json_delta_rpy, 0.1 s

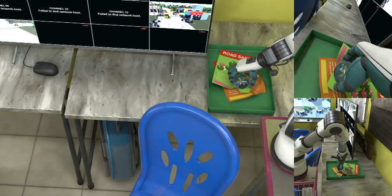R 421 -452 46, 2 9 -100, 96 -26 0, 53, tips 15 12 124, 22 79 125, 4 83 125, -13 80 122. Camera 727 697 1490, 4 -59 -81, -100 -6 0

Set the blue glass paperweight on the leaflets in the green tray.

{"arm": {"position": {"x": -0.5, "y": 1.8, "z": -3.5}, "grip": 0.40}}
